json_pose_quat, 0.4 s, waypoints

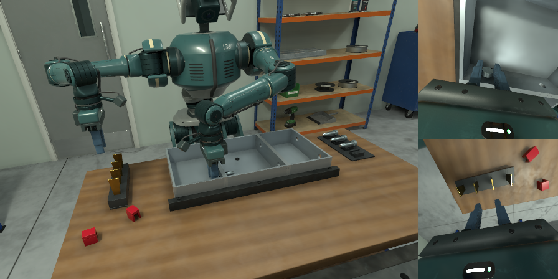R 378 -413 160, 0 -1 -100, 100 0 0, 30. L 464 -104 41, -1 1 -100, -100 1 1, 25. Base. Camera 1100 -258 489, -87 20 -44, 25 97 -5
{"right": {"position": [0.378, -0.413, 0.160], "rotation": [0.002, 0.708, 0.706, -0.003], "gripper": 0.030}, "left": {"position": [0.464, -0.104, 0.041], "rotation": [0.000, -0.704, 0.710, 0.008], "gripper": 0.025}, "base": [0.000, 0.000, 0.000]}

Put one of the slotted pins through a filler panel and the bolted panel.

{"right": {"position": [0.377, -0.413, 0.161], "rotation": [0.002, 0.704, 0.711, -0.004]}, "left": {"position": [0.466, -0.096, 0.041], "rotation": [0.002, -0.704, 0.710, 0.010], "gripper": 0.038}}
